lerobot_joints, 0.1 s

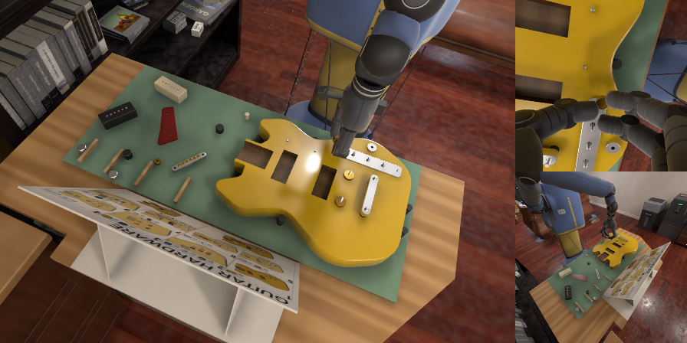R joints 121 3 -109 104 -68 30 -9, 622 166 87, -5 -4 -100, -94 -33 7, 2, tips 0 -14 160, 15 14 161, -15 7 158. Torso joints 549. Base. Camera 1154 244 716, -47 -24 -85, -56 82 8
{"j1.pos": 121.5, "j2.pos": 2.9, "j3.pos": -109.0, "j4.pos": 103.9, "j5.pos": -67.8, "j6.pos": 29.8, "j7.pos": -8.7, "grip.pos": 2, "thumb_x.pos": 0.0, "thumb_y.pos": -14.4, "thumb_z.pos": 159.6, "index_x.pos": 15.2, "index_y.pos": 14.3, "index_z.pos": 161.1, "middle_x.pos": -15.2, "middle_y.pos": 6.8, "middle_z.pos": 158.2, "t1.pos": 549.1, "forward.pos": 0.0, "left.pos": 0.0, "turn_left.pos": 0.0}

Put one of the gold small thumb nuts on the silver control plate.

{"j1.pos": 120.8, "j2.pos": 1.7, "j3.pos": -108.8, "j4.pos": 103.2, "j5.pos": -67.4, "j6.pos": 28.9, "j7.pos": -8.3, "grip.pos": 0, "thumb_x.pos": 0.0, "thumb_y.pos": -9.3, "thumb_z.pos": 156.8, "index_x.pos": 15.2, "index_y.pos": 6.1, "index_z.pos": 156.7, "middle_x.pos": -15.2, "middle_y.pos": 6.6, "middle_z.pos": 158.0, "t1.pos": 548.5, "forward.pos": 0.0, "left.pos": 0.0, "turn_left.pos": 0.0}
